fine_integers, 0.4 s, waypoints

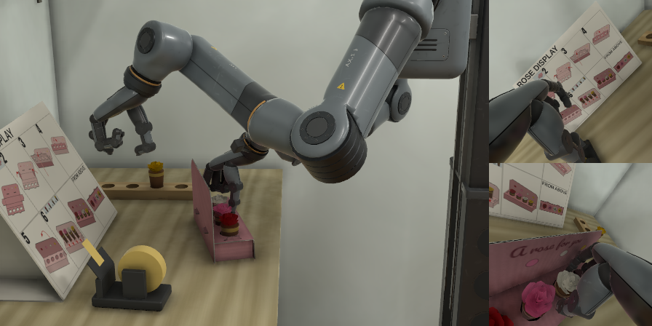R 417 -50 64, 10 9 -99, 79 -61 2, 31, tips 17 14 124, 26 78 125, 6 44 72, -13 41 65. L 555 177 236, -8 1 -100, -99 12 8, 28, tips 18 -16 108, 27 -77 109, 6 -44 75, -13 -40 67. Base. Camera 190 1409 618, 11 -95 -30, -99 -11 -1
41676,-5011,6445,-27792,-13624,-1985,3069,1672,1417,12368,2640,7844,12527,560,4428,7235,-1320,4079,6473,55462,17679,23580,20464,-23157,-929,2807,1762,-1584,10783,2674,-7693,10853,560,-4390,7485,-1307,-3986,6661,0,0,0

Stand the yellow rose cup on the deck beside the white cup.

41797,-5854,11668,-27791,-13623,-1987,3123,1633,1468,12369,2666,7861,12528,560,4366,7398,-1316,4053,6645,55448,17680,23578,20464,-23157,-930,2827,1759,-1601,10786,2649,-7618,10940,560,-4394,7537,-1318,-3978,6662,7,-1,3
